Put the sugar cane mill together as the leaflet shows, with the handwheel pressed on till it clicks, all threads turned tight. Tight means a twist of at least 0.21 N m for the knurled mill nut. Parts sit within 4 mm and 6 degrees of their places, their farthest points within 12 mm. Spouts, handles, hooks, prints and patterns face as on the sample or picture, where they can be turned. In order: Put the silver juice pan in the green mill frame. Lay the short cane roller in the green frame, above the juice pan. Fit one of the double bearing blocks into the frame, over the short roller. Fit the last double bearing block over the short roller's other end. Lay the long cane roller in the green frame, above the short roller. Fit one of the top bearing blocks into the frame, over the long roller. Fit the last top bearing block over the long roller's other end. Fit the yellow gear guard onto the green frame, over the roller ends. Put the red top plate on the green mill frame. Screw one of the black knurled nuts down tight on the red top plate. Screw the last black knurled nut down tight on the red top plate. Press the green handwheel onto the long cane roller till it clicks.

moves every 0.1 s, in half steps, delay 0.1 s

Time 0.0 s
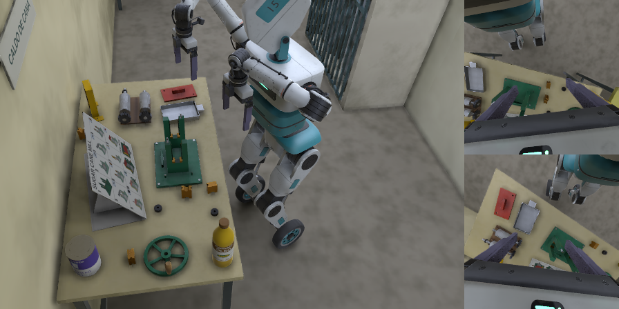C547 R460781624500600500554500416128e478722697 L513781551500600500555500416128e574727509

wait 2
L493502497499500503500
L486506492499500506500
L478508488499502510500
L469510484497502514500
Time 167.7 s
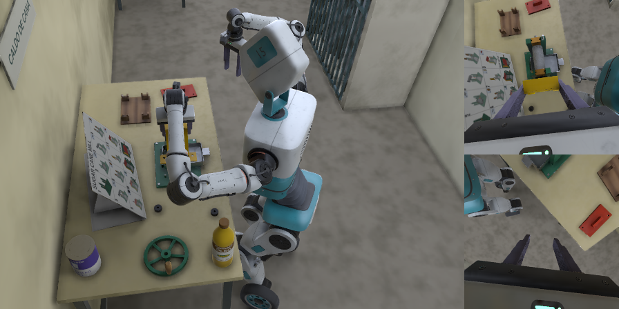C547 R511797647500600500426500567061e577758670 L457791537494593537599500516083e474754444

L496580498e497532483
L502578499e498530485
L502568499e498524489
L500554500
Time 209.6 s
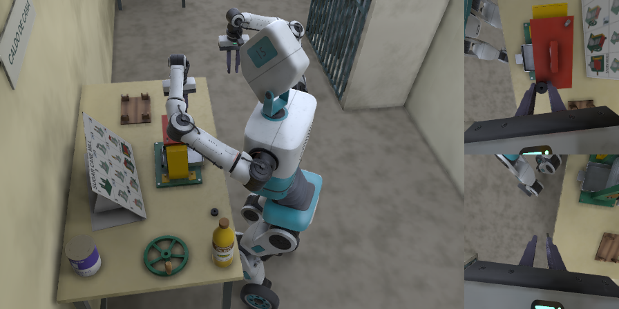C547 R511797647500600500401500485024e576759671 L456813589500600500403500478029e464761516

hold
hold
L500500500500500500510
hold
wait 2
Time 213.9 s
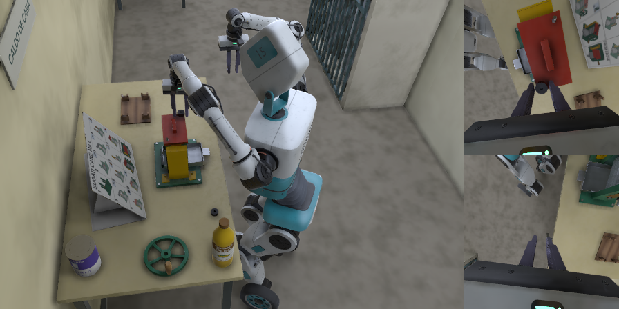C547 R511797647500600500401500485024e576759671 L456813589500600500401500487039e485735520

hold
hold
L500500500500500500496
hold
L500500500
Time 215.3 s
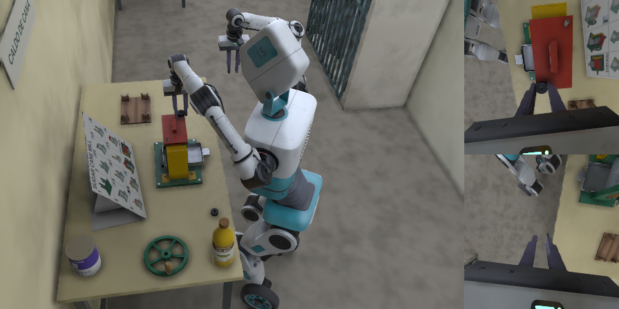C547 R511797647500600500401500485024e576759671 L456813589500600500402500478029e485734520

L500500500500582500500
L500500500500600500500
L500500500500604500500
L500500500500604500500
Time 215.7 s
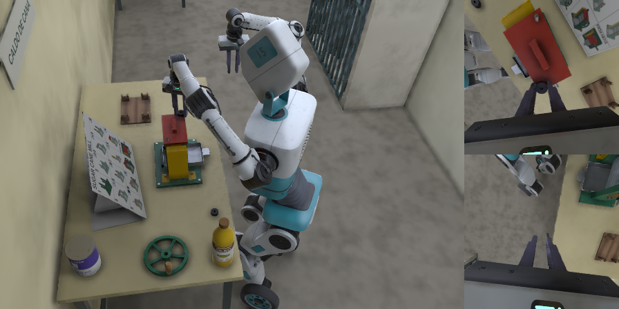C547 R511797647500600500401500485024e576759671 L456813589500600500404500529029e482737519

L500500500500604500500
L500500500500604500500
L500500500500604500500
L500500500500602500500e488512496
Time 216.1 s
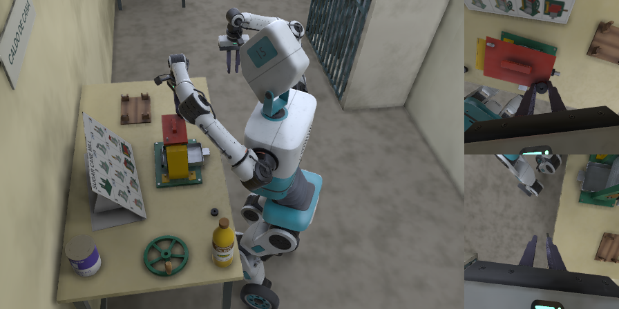C547 R511797647500600500401500485024e576759671 L456813589500600500454500589029e476741517

L500500500500602500500
L500500500500604500500
L500500500500604500500
L500500500500604500500
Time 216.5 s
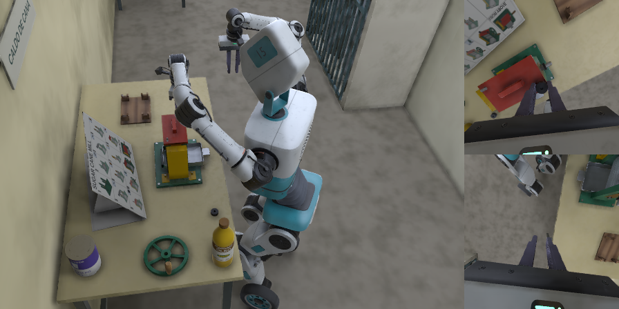C547 R511797647500600500401500485024e576759671 L456813589500600500529500596029e473744516

L500500500500604500500
L500500500500604500500
L500500500500604500500
L500500500500604500500
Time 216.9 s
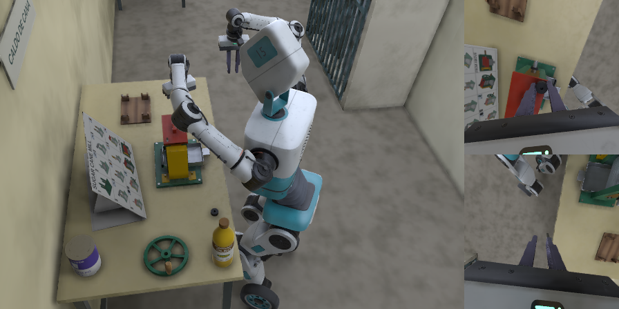C547 R511797647500600500401500485024e576759671 L456813589500600500589500547029e470749516

L500500500500602500500e493510497
L500500500500602500500
L500500500500604500500
L500500500500604500500
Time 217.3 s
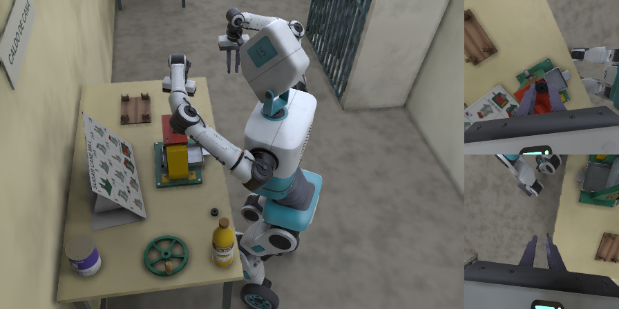C547 R511797647500600500401500485024e576759671 L456813589500600500596500471029e468752515

L500500500500604500500
L500500500500604500500
L500500500500604500500
L500500500500604500500e497508499
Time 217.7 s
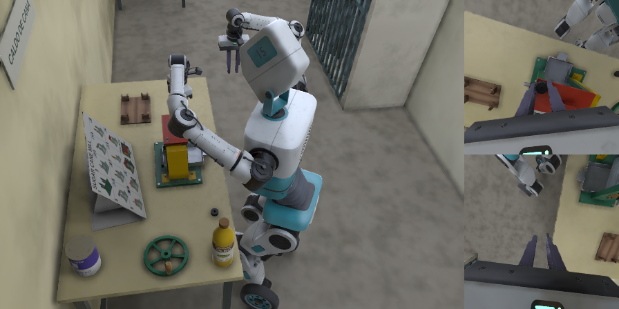C547 R511797647500600500401500485024e576759671 L456813589500600500547500412029e466755515

L500500500500604500500
L500500500500604500500
L500500500500604500500
L500500500500604500500
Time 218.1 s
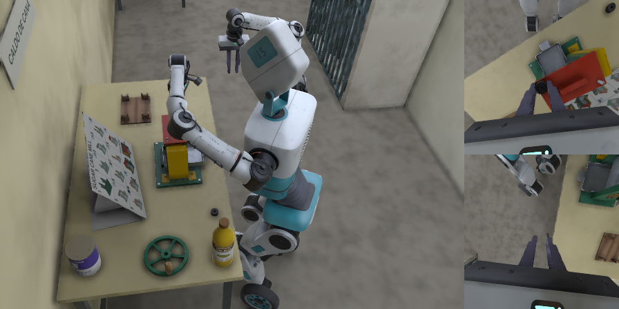C547 R511797647500600500401500485024e576759671 L456813589500600500470500404029e465758515

L500500500500604500500
L500500500500604500500
L500500500500596500500
L500500500500560500500
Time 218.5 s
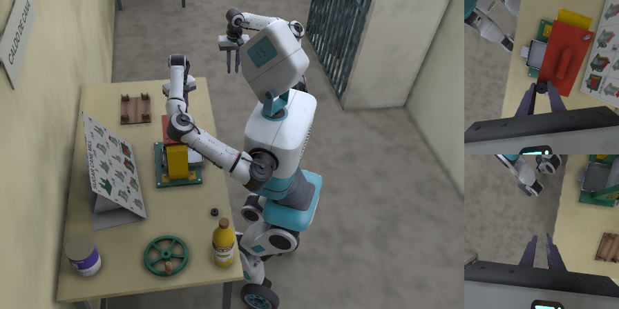C547 R511797647500600500401500485024e576759671 L456814589500600500411500454029e464761516

hold
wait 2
L500500500500500500510
hold
hold
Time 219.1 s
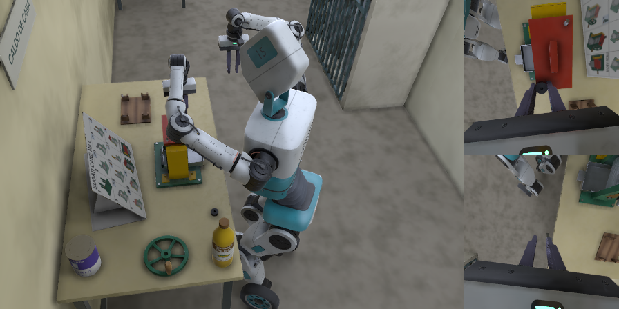C547 R511797647500600500401500485024e576759671 L456814589500600500402500478029e464762516

hold
hold
hold
L500500500500476500500
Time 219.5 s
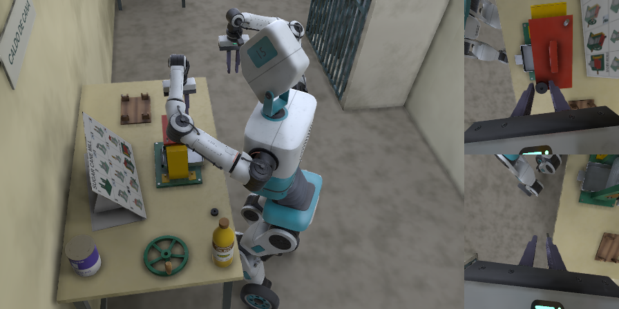C547 R511797647500600500401500485024e576759671 L456814589500600500402500478039e464762516

L500500500500434500500e504486500
L500500500500406500500
L500498500500398500500
L500500500500398500500
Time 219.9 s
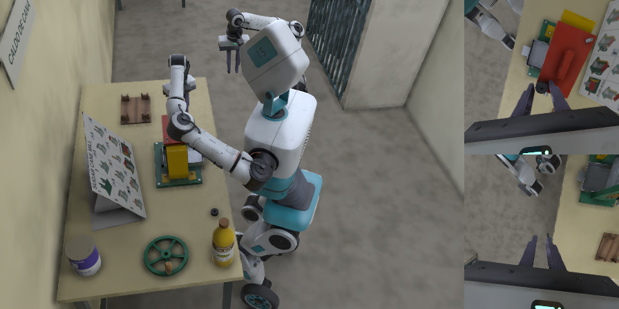C547 R511797647500600500401500485024e576759671 L456814589500600500426500433039e465760515

L500500500500396500500
L500500500500396500500
L500500500502396499500
L500500500502396499500e505484497
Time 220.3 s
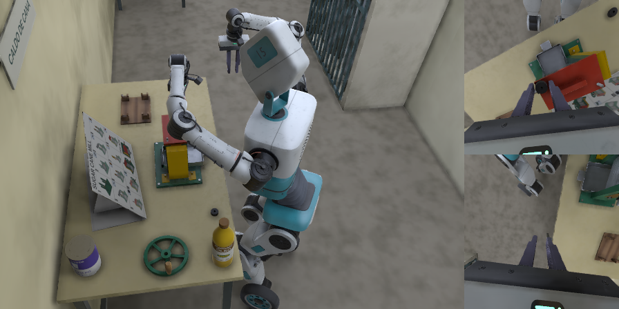C547 R511797647500600500401500485024e576759671 L456813589500600500495500400039e466758516

L500500500500396500500
L501500502500398500500
L500500500500398500500
L500500500500396500500
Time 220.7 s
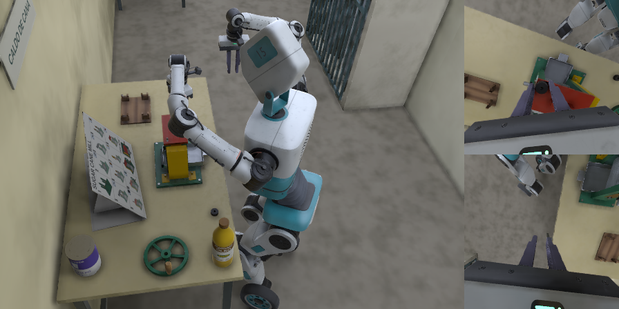C547 R511797647500600500401500485024e576759671 L456814589500600500567500426039e467755515

L500500500500396500500
L500500500500396500500e511480498
L500500500500396500500
L500498500500396500500
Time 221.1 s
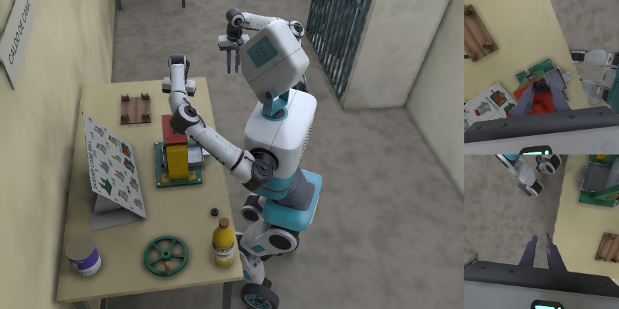C547 R511797647500600500401500485024e576759671 L456814589500600499600500495039e469751515

L500500500500398500500
L500500500501398502500
L500500500501396502500
L500498500500396500500e516478499
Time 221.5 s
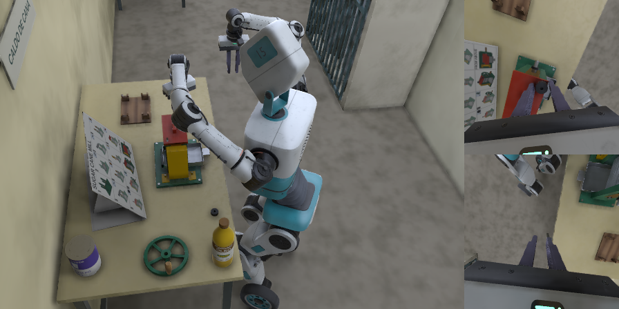C547 R511797647500600500401500485024e576759671 L456814589500600500574500567039e471748516

L500500500500396500500
L500500500500396500500
L502500499500398500500
L500500500500398500500
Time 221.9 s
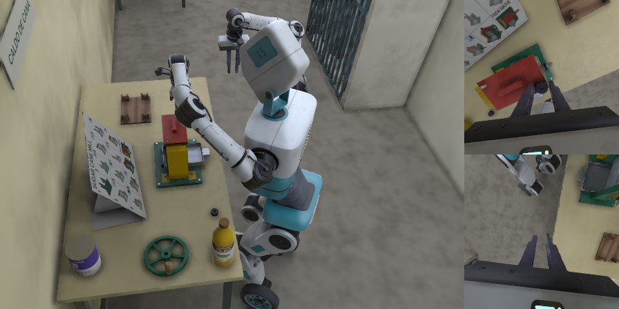C547 R511797647500600500401500485024e576759671 L456814589500600500505500600039e474744516

L500500500500396500500
L500500500500396500500
L500500500500396500500e524478508
L500500500500396500500
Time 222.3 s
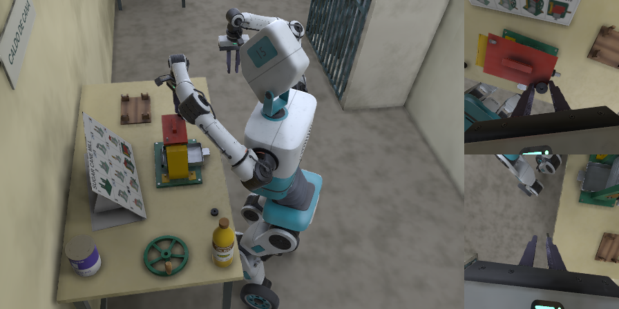C547 R511797647500600500401500485024e576759671 L456814589500600500433500574039e477740517

L500498500500398500500
L500500500500398500500
L500500500500396500500
L500500500500420500500
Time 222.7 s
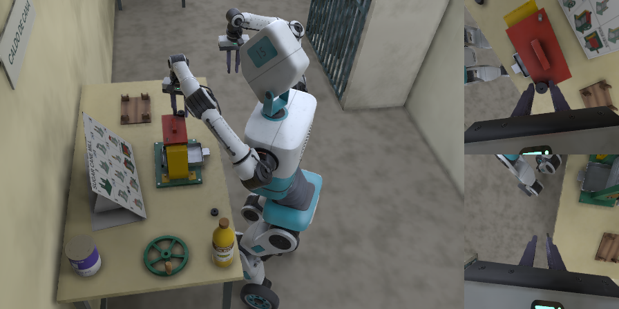C547 R511797647500600500401500485024e576759671 L456813589500600500400500505039e482736519

L500500500500462500500
hold
hold
L500500500500500500496
hold
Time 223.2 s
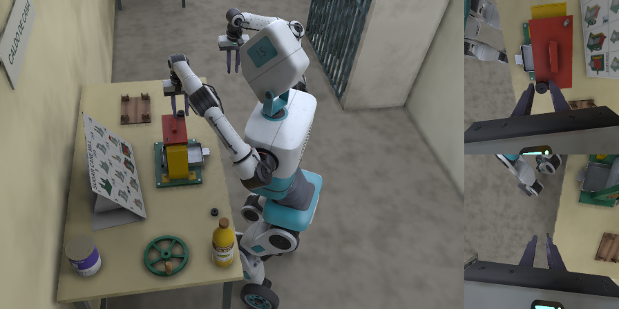C547 R511797647500600500401500485024e576759671 L456813589500600500402500478039e484735520

hold
L500500500500500500496
hold
L500500500500502500496
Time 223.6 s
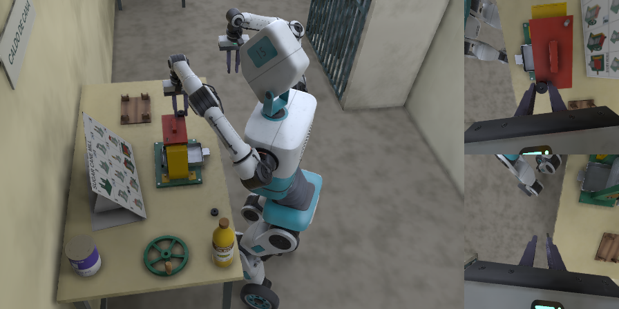C547 R511797647500600500401500485024e576759671 L456813589500600500402500478031e484735520

hold
L500500500500500500496
hold
L500500500500500500496
L500500500500508500500
L500500500500544500500
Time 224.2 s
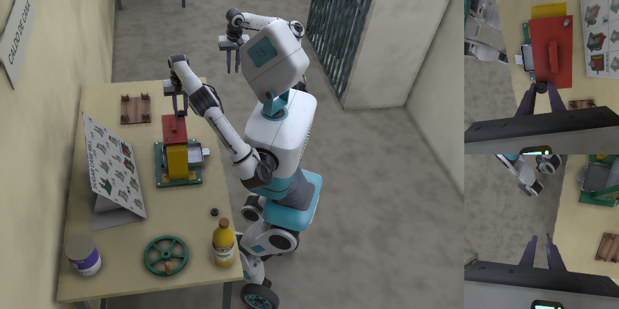C547 R511797647500600500401500485024e576759671 L456813589500600500402500478029e484735520

L500500500500582500500
L500500500500600500500
L500500500500604500500
L500500500500604500500
